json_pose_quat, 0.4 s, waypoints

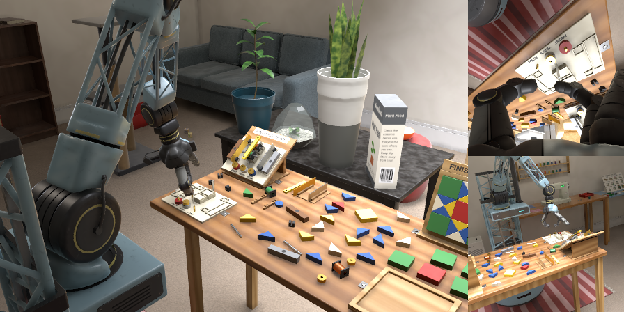R 551 273 85, 23 -13 -96, 63 78 4, 30, tips 0 -28 158, 30 125 157, 0 25 160, -30 125 156. Base. Camera -211 -713 754, 64 65 -41, 71 -71 -2
{"arm": {"position": [0.551, 0.273, 0.085], "rotation": [0.131, 0.334, 0.933, -0.024], "gripper": 0.030, "thumb": [0.000, -0.028, 0.158], "index": [0.030, 0.125, 0.157], "middle": [0.000, 0.025, 0.160], "ring": [-0.030, 0.125, 0.156]}, "base": [0.000, 0.000, 0.000]}

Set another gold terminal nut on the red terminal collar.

{"arm": {"position": [0.598, 0.115, 0.089], "rotation": [0.096, 0.306, 0.947, -0.006], "middle": [0.000, 0.026, 0.160], "ring": [-0.030, 0.125, 0.157]}}
